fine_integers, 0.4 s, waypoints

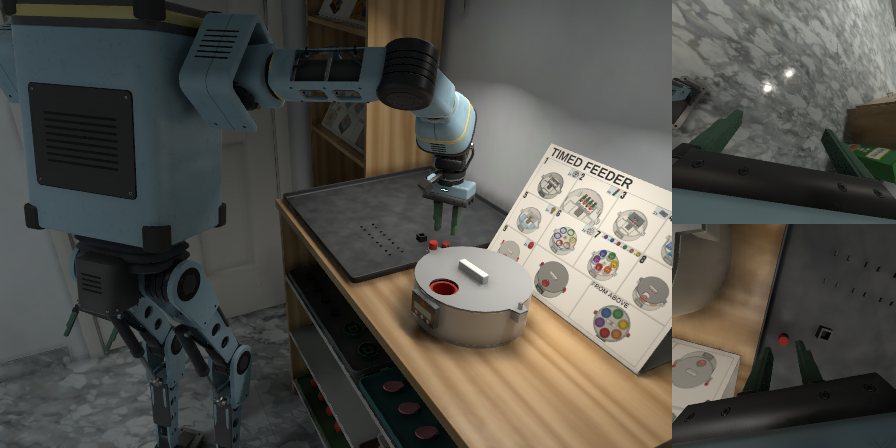R 239 -647 865, -1 -2 -100, 29 96 -3, 32. L -17 320 458, -62 17 -76, -26 87 41, 110. Base. Camera -857 -769 1454, 83 30 -47, 34 -94 -1
23892,-64692,86490,-4536,-30992,382,3161,-1713,32050,45834,5190,-24305,-4176,11000,0,0,0

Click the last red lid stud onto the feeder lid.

23873,-64841,82619,-4538,-31014,414,3160,-1717,32064,45804,5189,-24304,-4176,11000,-3,-2,0
